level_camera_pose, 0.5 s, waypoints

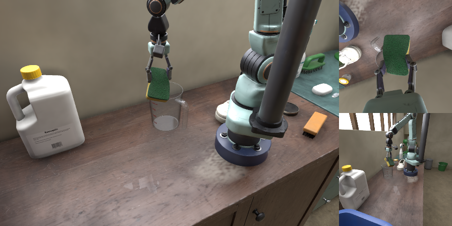R -32 320 629, -3 100 7, -96 0 -29, 47. Camera 545, 0 59 81, 100 0 0
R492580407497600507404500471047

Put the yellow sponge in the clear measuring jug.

R498576424493594533403500477045
